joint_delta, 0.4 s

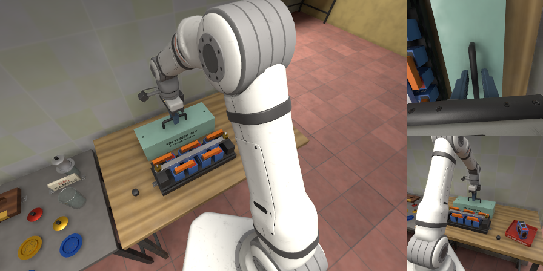R joints -40 29 99 0 52 -89, 477 344 866, 0 -1 -100, 78 62 0, 22. Torso joints 387. Base. Head 8 53. Camera -3 161 1410, 60 9 -79, 14 -99 0

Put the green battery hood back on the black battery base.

R500500500500500500478 B500500500 E499500
